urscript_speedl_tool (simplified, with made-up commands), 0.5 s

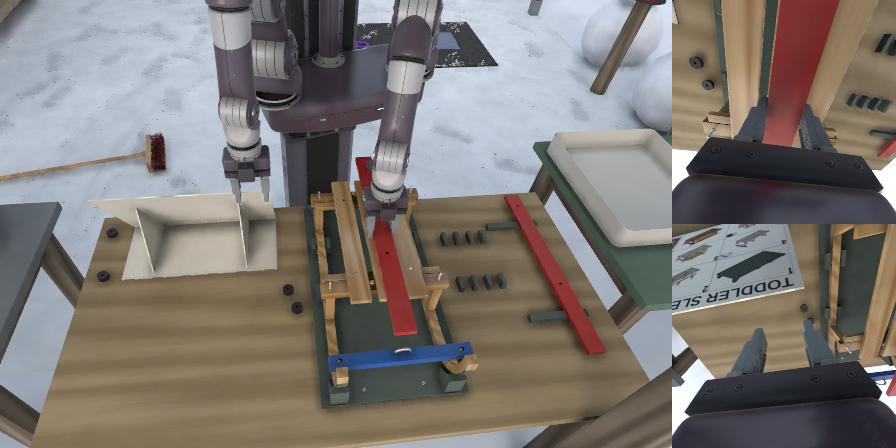R -169 694 712, 0 100 -1, 99 0 11, 52. L 133 777 688, 1 100 0, 99 -1 12, 44. Base. Camera 994, 2 74 67, 100 -3 0

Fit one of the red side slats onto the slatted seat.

right: speedl(in_tool([-0.001, 0.000, 0.000, 0.00, 0.00, 0.00]), a=5)
right: rq_move(115)
left: speedl(in_tool([-0.048, -0.213, 0.030, 0.01, -0.01, -0.01]), a=5)
left: rq_move(162)
set_base([0.000, 0.000, 0.000])
